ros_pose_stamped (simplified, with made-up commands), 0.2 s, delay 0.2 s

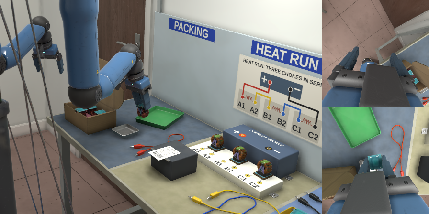R 470 -203 129, 28 -12 -95, -29 -96 3, 37. L 507 301 174, 32 12 -94, 34 -94 0, 94. Base. Camera -819 -928 719, 83 42 -37, 47 -88 5
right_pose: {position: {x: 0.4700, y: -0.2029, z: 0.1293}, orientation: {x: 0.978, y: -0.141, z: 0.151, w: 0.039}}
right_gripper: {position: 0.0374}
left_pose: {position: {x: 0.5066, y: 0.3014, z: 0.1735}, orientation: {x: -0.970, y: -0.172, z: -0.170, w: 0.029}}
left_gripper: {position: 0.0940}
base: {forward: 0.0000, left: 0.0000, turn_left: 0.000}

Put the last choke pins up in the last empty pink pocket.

right_pose: {position: {x: 0.4019, y: -0.1386, z: 0.1475}, orientation: {x: 0.976, y: -0.155, z: 0.148, w: 0.044}}
right_gripper: {position: 0.0316}
left_pose: {position: {x: 0.5064, y: 0.3014, z: 0.1736}, orientation: {x: -0.970, y: -0.171, z: -0.170, w: 0.029}}
base: {forward: 0.0002, left: -0.0001, turn_left: 0.000}
